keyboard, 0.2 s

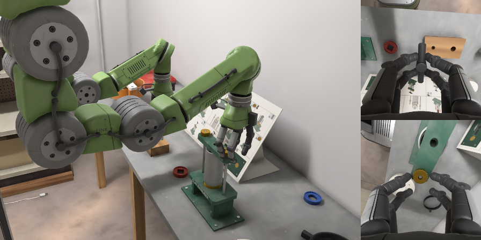R 159 512 798, 0 100 -1, 64 1 76, 36, tips 19 -26 147, 18 26 146, -18 26 147, -18 -26 147. L -56 585 1142, 0 100 -1, -47 1 88, 8, tips 19 13 146, 18 -11 146, -18 -11 146, -18 12 146. Base. Camera 756, 1 46 89, 100 -2 0

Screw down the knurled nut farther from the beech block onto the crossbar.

R> d3 w6 q24 L> x8
